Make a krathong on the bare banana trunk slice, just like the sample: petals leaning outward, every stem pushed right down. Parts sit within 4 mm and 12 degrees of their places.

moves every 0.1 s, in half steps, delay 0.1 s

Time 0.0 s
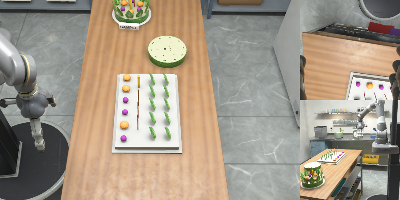C553 R412750414500600500489500599152t500408676i530590678m500590678r470590678e341638467

hold
B500500504
B500500514
B500500527
R501500503 B500500540
B500500551
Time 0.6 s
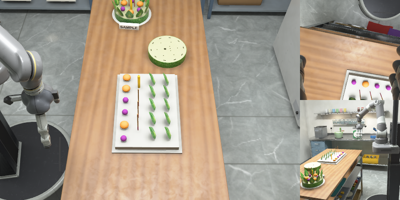C553 R418750422500600500481500598152t500408676i530590678m500590678r470590678e343638469

R501500503 B500500560
B500500567
B500500572
B500500574
B500500574
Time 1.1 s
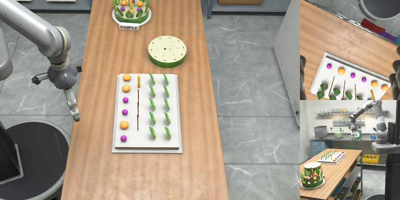C553 R434750451500600500457500590152t500408676i530590678m500590678r470590678e350638477

B500500571
B500500564
B500500556
B500500547
B500500535
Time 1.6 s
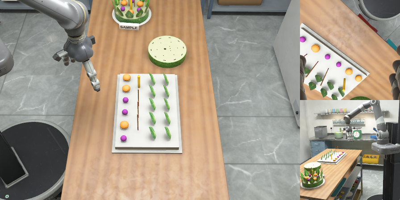C553 R442750479500600500437500578152t500408676i530590678m500590678r470590678e353638486

B500500522
R501500498 B501500509
R500500496 B509500501
B524500499
B538500499
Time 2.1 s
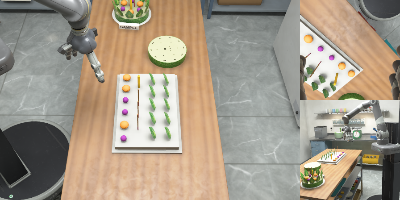C553 R445749486500600500434500575152t500408676i530590678m500590678r470590678e357637490

B547500500
R503500503 B549500500
B544500500
B533500500
B517500500
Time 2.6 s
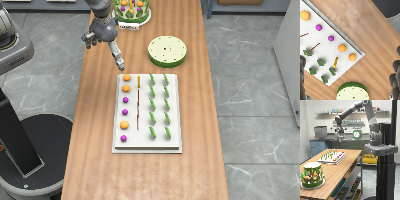C553 R464750503500600500434500575152t500408676i530590678m500590678r470590678e375638506

B504500494
B499500480
B499500462
R503502499 B500500448
B501500440
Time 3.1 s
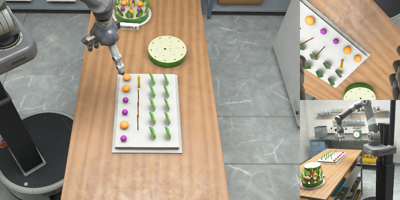C553 R463750491500600500442500581152t500408676i530590678m500590678r470590678e374638503

B500500437
B499500441
B500500450
B500500465
B500500482
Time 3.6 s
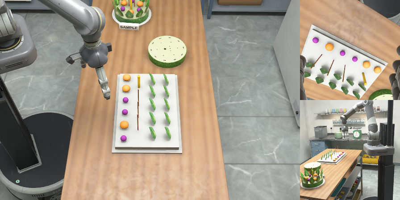C553 R455750466500600500459500591152t500408676i530590678m500590678r470590678e371638495

hold
R500498504
hold
R500500500
hold
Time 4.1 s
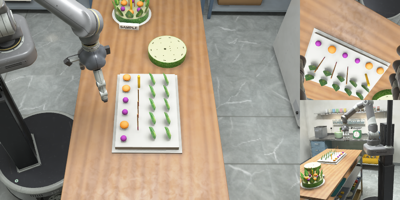C553 R455750465500600500460500592152t500408676i530590678m500590678r470590678e371638495

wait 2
Ri500501500r500501500
Ri500508497r500508497
Ri500517491r500517491
Ri500528483r500528483
Ri500523485r500523485
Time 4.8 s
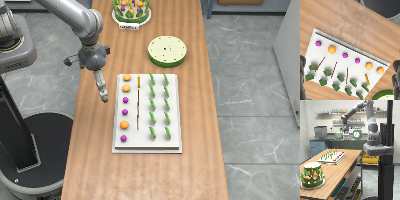C553 R455750465500600500460500592152t500408676i530602673m500590678r470602673e371638495

Ri500517487r500517487
Ri500509493r500509493
hold
hold
R505496504t500506500m500494500
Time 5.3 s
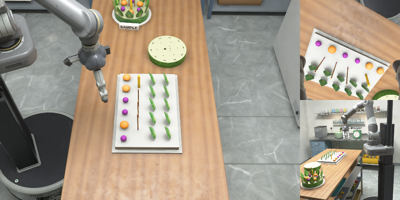C553 R455750465500600500460500592152t500407676i530625657m500590678r470625657e371638495

R508494510t500512500m500488500
R519496522501502498500t500511500m500489500
R530500531502504496500t500510499m500490499
R542506543502504495500t500508499m500490499
R551510552504504495500t500507500m500489500
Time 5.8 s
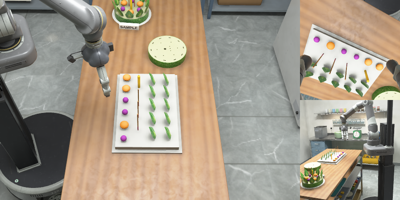C553 R460749471502600501462500592130t500421676i530625657m500575678r470625657e373638495

R555512558504504495500t500506500m500488500
R557514559503504493500t500507500m500488500
R556516560503506493500t500507500m500488500
R556516560503506493500t500508499m500488500
R557518559504504491500t500508499m500488500
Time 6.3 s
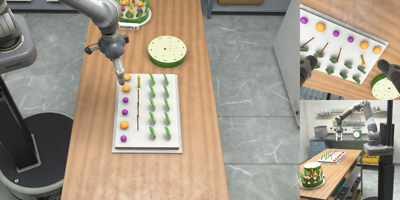C553 R475753487506600504467499594103t500431676i530625657m500557678r470625657e383642493

R557518559504504491500t500509500m500488495
R557520559503504493500t500509500m500488490
R557520559503504493500t500510500m500487483
R559520559503506493500t500510500m500489487
R557520559503506493500t500510499m500490492e542524499
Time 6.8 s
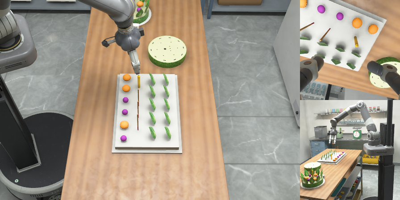C553 R491759504513599507471497596069t500443676i530625657m500536665r470625657e395647493

R555522558504504491500t500512493m500497498
R555522558504504491500t500512488m500497499
R555522558501506492500t500512484m500498500
R557522559501506492500t500512488
R556524560503504493500m500499500
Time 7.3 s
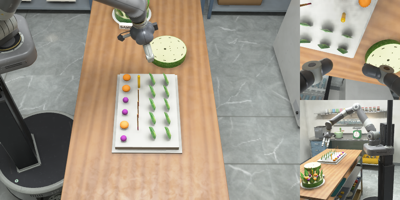C553 R507765520519598508476496597043t500462662i530625657m500529660r470625657e408655496

R557524559504504491500t500501503i500498502m500492497r500498502
R555524558502504490500t500494504i500499500m500499500r500499500
R555524558501506492500t500499499m500501500
R555526558501506492500t500502497i500501499r500501499
R556526556501504492500m500502501
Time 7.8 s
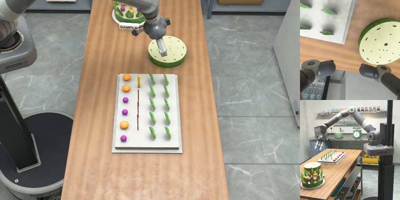C553 R523772536525596510481495598039t500464660i530620661m500527659r470620661e421664504

R556526556501504492500t500502499
R556528556501506492500t500503499i500504496r500504496
R555530558504506491500t500503500i500503497
R555530558502504490500
R554530555501504492500r500504496
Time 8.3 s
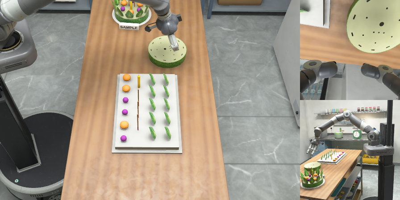C553 R538780552532594510485494599036t500468658i530622659m500528660r470622659e433676514

R554532555501504492500
R554534555501506492500
R553536552501506492500
R549538551501504492500
R546540545501504492500r500504496
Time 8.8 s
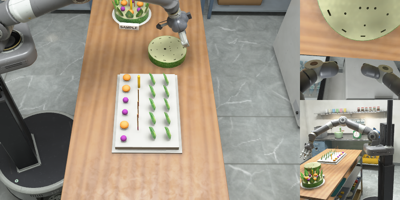C553 R553789568537592510490493599035t500469658i530622659m500528660r470622659e442693528

R537538534501504492500
R526534525r500503497
R514524513
R506516505
R503508499r500503497
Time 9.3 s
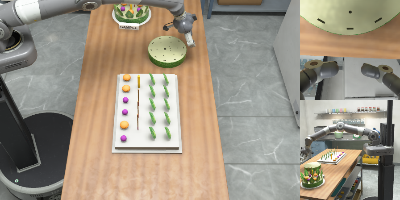C553 R560798576541591510492493599035t500469658i530622659m500528660r470621660e445704534

hold
hold
Rr500503497
hold
hold
R501512498r500503497
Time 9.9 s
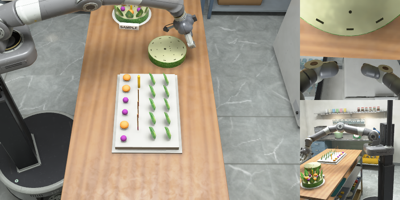C553 R560799576541591510492493599035t500469658i530622659m500528660r470620661e445704534

R501526498500502500500
R503546497r500503497
R504560495501502498500r500503497
R502562496501502498500r500506494
R498552499
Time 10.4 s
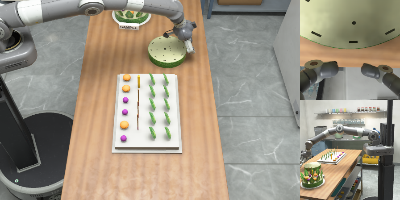C553 R561812574542590509493493600035t500469658i530622659m500528660r470617663e447712535

R496532500
R491518500
R487504499
R483500499e499480488
R478498499
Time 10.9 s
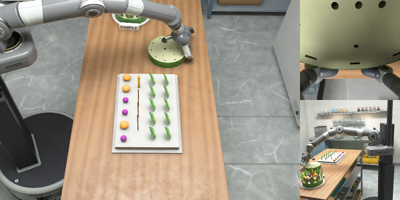C553 R558816575542590509493493600035t500469658i530622659m500528660r470619662e447711534

R473502497
R462500496
R449500497
R442500498t500500499
R444500499
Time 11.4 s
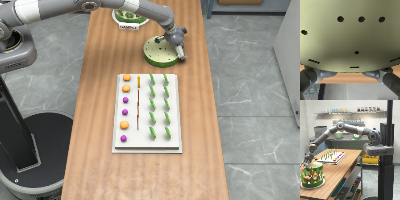C553 R547816574542590510493493599036t500469658i530622659m500529660r470619662e444699532

R444500497
R447500496m500500499
R451498496
R461494498
R482482501
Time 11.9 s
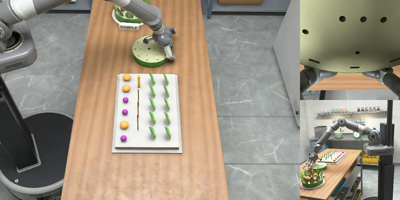C553 R534816573542590510493493600036t500469658i530622659m500529660r470619662e439688534

R500470500
R505458498t500501500
R504452500
R502448501
R500450500
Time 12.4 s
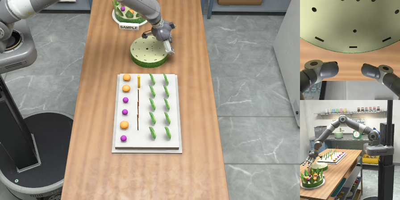C553 R534805573542590509493493600035t500470658i530622659m500529660r470619662e436681531

R502460501
R500476500
Rt500499500
R500498500
hold
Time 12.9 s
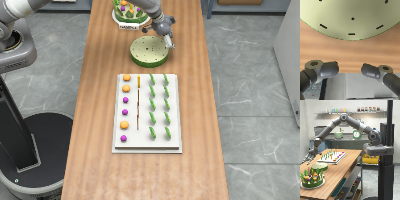C553 R534799573542590509493493600036t500469658i530622659m500529660r470619662e434678530

hold
R498492495
R492480488500498500500
R481466469498494499500
R469456453498490499500t500501500i500502498
R459448435500486500500i500504497r500505496
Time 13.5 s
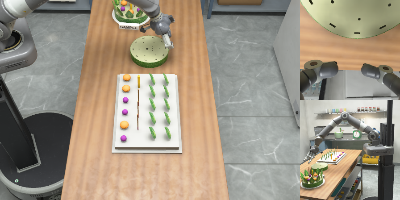C553 R531792567542590510489494599036t500469658i530622659m500529660r470619662e430671524

R452446426500484500500
R448448420500482500500i500502498r500505496
R447450419500482500500r500504496
R447456419500482500500r500502498
R447460419500482500500
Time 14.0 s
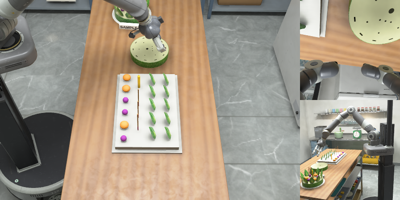C553 R517778545542589517473495596035t500470658i530625657m500529660r470624657e415658502

R448464420500482500500
R449468422500484500500
R449474422500484500500
R449480422500482500500e439490440
R448484420500482500500e438490452
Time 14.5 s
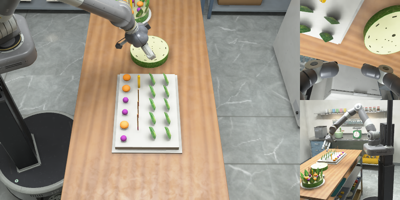C553 R502770524540589522458496591035t500470658i530624657m500529660r470625657e397652483

R447490417500482500500e439498446
R445498414500482500500e438510433
R444512411503480499500e442522424
R445530414503480499500e449532422
R449552422500484500500e463542426
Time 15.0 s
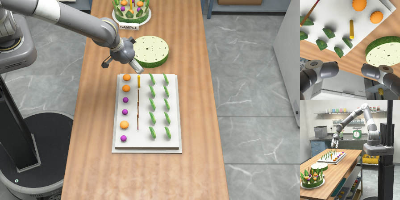C553 R487772500536588529442497581035t500470658i530624657m500529660r470625657e381656466

R459572435500486500500e481550435
R472588455500490500500
R481596469500494500500
R489590486
R495574496
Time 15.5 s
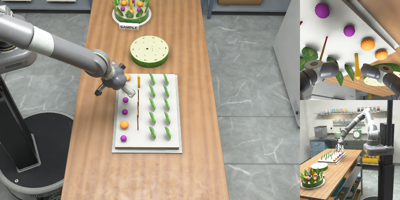C553 R480795489534588533435497576035t500470658i530624657m500529660r470625657e382670451

R498550499
R500528500
R498512499
hold
hold
